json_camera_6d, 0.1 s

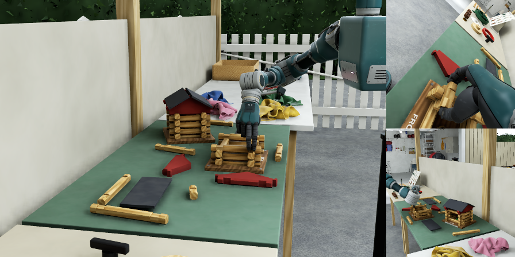R 201 52 1645, 1 97 25, -21 25 -95, 55, tips 15 11 124, 23 81 126, 7 81 126, -10 43 55, -22 42 51. Base. Camera 524, -1 -97 -23
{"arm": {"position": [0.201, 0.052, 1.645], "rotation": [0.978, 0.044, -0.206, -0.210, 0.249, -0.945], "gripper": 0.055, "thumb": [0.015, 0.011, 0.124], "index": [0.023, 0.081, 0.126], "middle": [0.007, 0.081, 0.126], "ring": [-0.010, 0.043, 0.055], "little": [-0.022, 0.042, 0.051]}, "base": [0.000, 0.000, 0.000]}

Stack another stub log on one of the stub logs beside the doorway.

{"arm": {"position": [0.201, 0.057, 1.646], "rotation": [0.978, 0.044, -0.206, -0.210, 0.249, -0.945], "gripper": 0.040, "thumb": [0.015, 0.033, 0.121], "index": [0.023, 0.071, 0.125], "middle": [0.006, 0.070, 0.123], "ring": [-0.010, 0.044, 0.055], "little": [-0.021, 0.042, 0.051]}, "base": [0.000, 0.000, 0.000]}
